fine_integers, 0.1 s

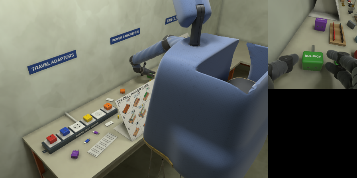R 925 -783 53, 16 -81 -57, -98 -20 0, 60, tips 0 -42 176, 15 41 178, -15 41 178. Base. Camera -350 746 1134, 59 -61 -54, -72 -69 -1
92493,-78285,5311,18279,-14910,9532,6040,0,-4188,17627,1517,4131,17818,-1517,4073,17801,0,0,0

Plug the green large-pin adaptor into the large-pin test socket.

92423,-78151,4066,18024,-14733,9762,6118,0,-4240,17630,1517,4120,17827,-1517,3995,17758,-6,-1,1
